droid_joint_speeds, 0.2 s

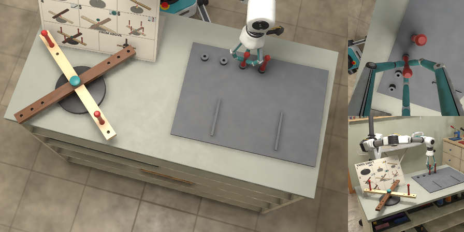R joints 113 15 -111 76 110 -79 104, 696 -41 79, 0 0 -100, 66 -75 0, 8, tips 0 -9 198, 10 6 199, -9 5 199. Torso joints 280. Base. Camera 1131 -543 1422, -26 13 -96, 47 88 -1

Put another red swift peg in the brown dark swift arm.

[0.09, 0.02, 0.06, 0.00, 0.06, -0.11, 0.03, 0.86, 0.000, -0.001, 0.001, 0.001, -0.004, -0.002, 0.002, -0.003, -0.002, 0.000, 0.000, 0.000, 0.00]
